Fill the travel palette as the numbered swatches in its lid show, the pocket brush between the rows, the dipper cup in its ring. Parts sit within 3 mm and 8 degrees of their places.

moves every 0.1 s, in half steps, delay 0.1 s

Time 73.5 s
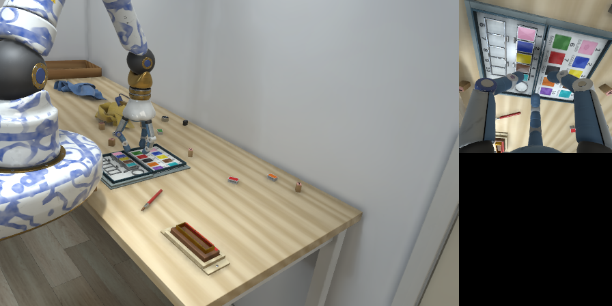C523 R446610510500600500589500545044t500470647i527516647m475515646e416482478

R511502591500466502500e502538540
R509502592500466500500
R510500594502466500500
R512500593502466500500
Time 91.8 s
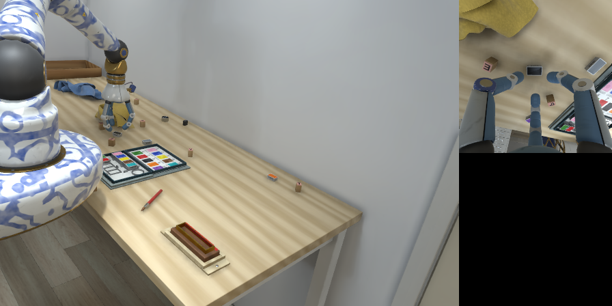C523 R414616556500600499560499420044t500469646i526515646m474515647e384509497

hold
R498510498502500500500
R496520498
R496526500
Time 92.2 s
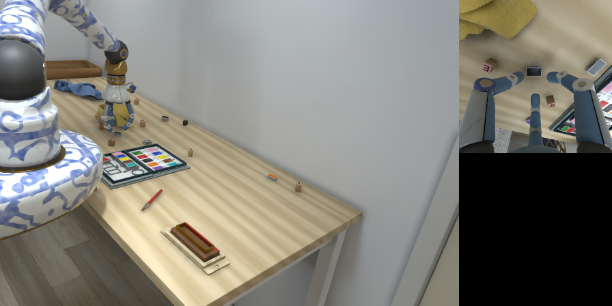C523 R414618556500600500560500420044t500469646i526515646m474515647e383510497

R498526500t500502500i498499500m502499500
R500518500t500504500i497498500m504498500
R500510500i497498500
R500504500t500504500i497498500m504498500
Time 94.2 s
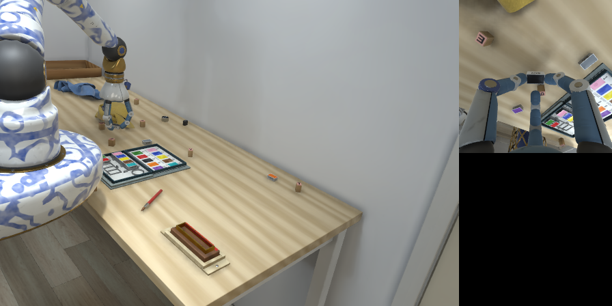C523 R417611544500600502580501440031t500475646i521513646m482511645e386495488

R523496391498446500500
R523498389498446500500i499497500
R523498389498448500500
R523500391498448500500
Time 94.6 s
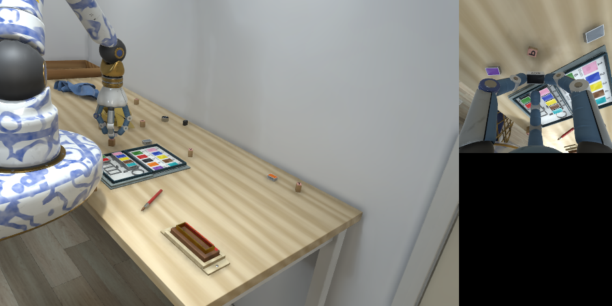C523 R422610520499600501597501476031t500475646i521513646m482511645e395482478

R521502395498450500500
R519510410498456500500
R514520426498462500500
R509528453498474500500
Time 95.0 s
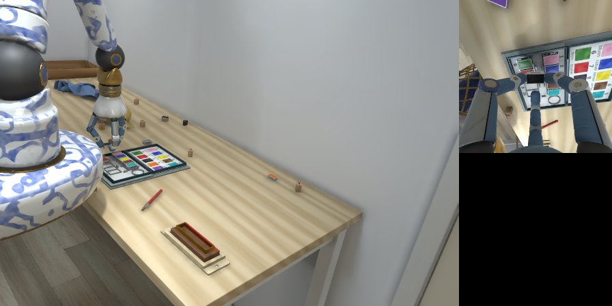C523 R426612499499600501599500512032t500475646i522513647m482511645e406476472

R503528476498484500500
R501518492
R502506498500498500500
hold
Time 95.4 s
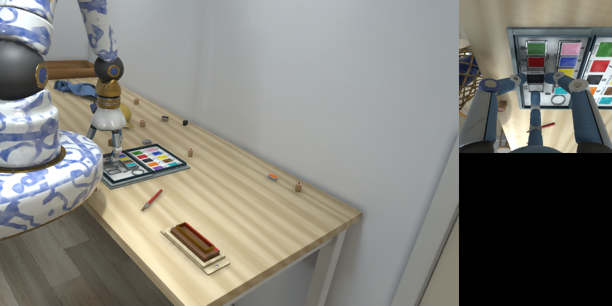C523 R427617494500600500597500522032t500475646i522513647m482511645e410478474

hold
R500508500500502500500
R500516500500504500500
R500518502
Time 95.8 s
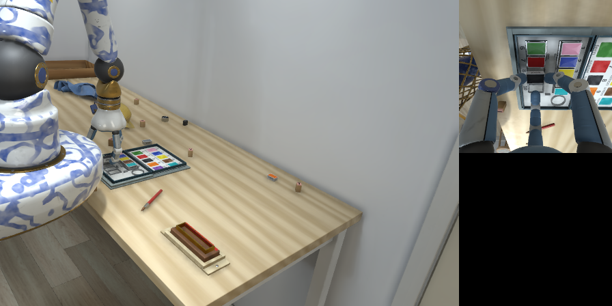C523 R427618494500600500598500522032t500475646i522513647m482511645e411479475

R500516502
R500512500
R500506500
R500502500
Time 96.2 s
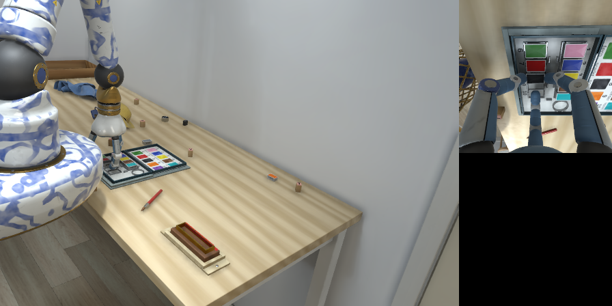C523 R428621494500600500598500521032t500475646i522513647m482511645e413481477

hold
hold
hold
Rt500501500i499499499
R502500500t500499500i499500500
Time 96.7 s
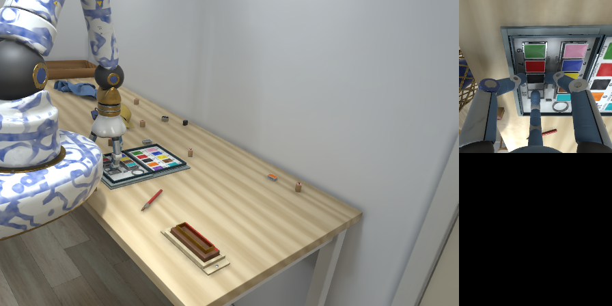C523 R428621494500600500598500521032t500475646i522513647m482511645e414481477

Ri501500500m499501500
Rt500498500i502501500m498501500
Rt500498500i502501500
hold
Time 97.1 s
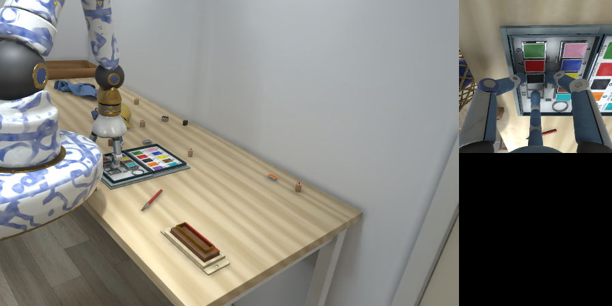C523 R428621494500600500598500521034t500474646i523513647m480511645e414481477

Rt500498500
hold
hold
R500484498500498500500t500498501
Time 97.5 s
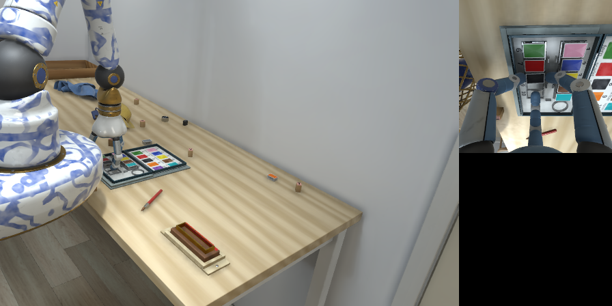C523 R428621494500600500598500521036t500474646i524514647m480512645e414481477

R504466500500494500500t500495501i502501500m497501500
R524456503498486500500t500497501i503501500m496502501
R549456507498476498500m495503501
R577466510498466496500
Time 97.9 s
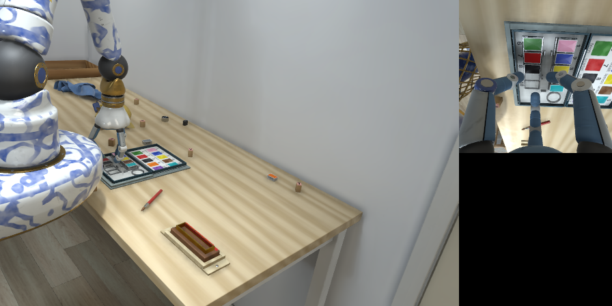C523 R433613495500600500595500531042t500470647i526515647m477513646e411476471

R596480512498462496500
R606492515498460496500
R606500515498460496500
R606502513498460496500
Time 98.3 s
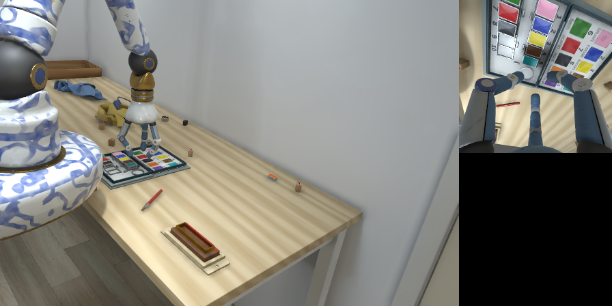C523 R455610498503600498581499558044t500470647i527515647m475514646e421478472

R608500513500460496500
R608500515500460496500e555524506
R608500515500460496500e555528506
R606502515502460496500m499501501
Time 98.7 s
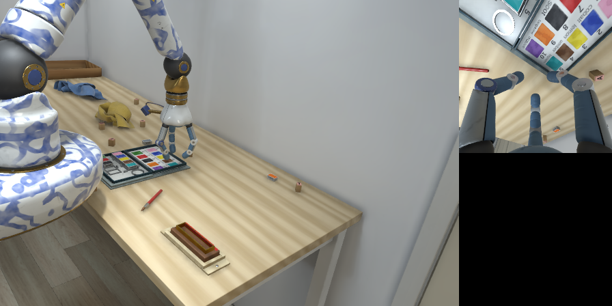C523 R479610501506600498559498580044t500470647i527515647m475515646e435484474

R606500513501460494500
R608500513501460494500
R606500515504460496500
R608500515504460496500
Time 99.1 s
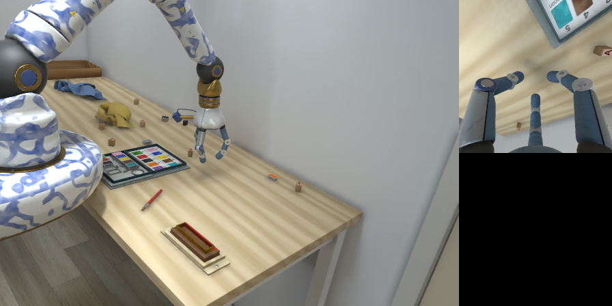C523 R503610505509600501532496595045t500470647i527515647m474515647e449492472

R608500513504460496500
R608502513504460496500
R608500515503460494500
R606500515503460494500
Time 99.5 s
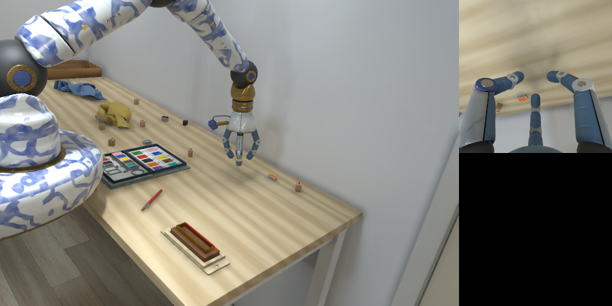C523 R527610508511599505501495600045t500470647i527515647m474516647e464504468

R602502516506460495500
R590510513506466497500
R571516511504472498500
R545524507504480496500
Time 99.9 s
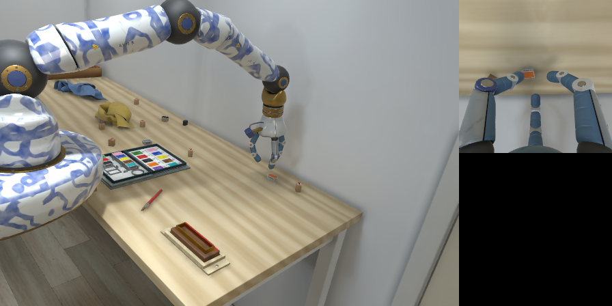C523 R547612510510599510475493597045t500470647i527515647m474516647e475523464

R523526506502488496500
R510516503502494498500
hold
hold
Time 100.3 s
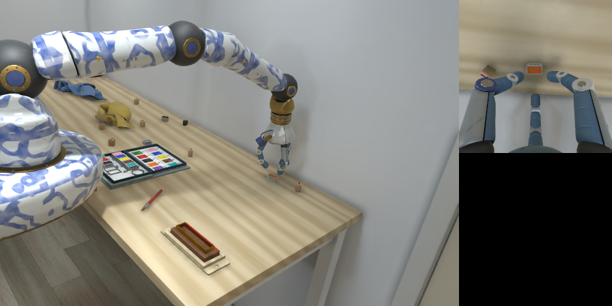C523 R551616511511599511469493595045t500470647i527515647m474516647e477529464

hold
hold
hold
R502510500
R502520500
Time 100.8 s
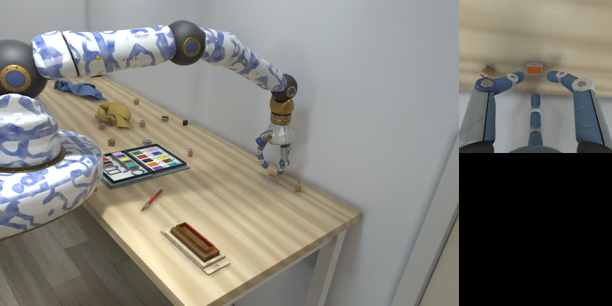C523 R550616511511599512469492595045t500470647i527515647m474516647e477529464

R502526500
R502524500t500504500i497499500m503498500
R500518500t500506500i495498500m505497500
R500510500t500506500m505497500
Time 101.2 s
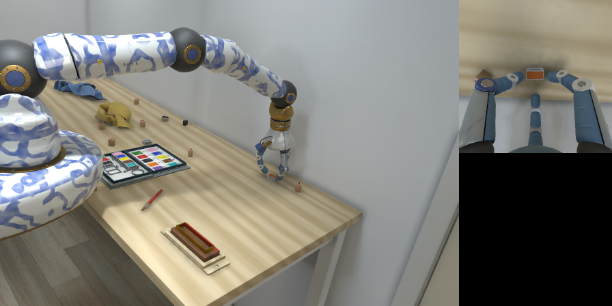C523 R551621511511599511469492595042t500471647i526515647m475515647e478533464

Rt500502499i498499499m502498499
Rt500503499i496498499m504497499
Rt500503499
hold
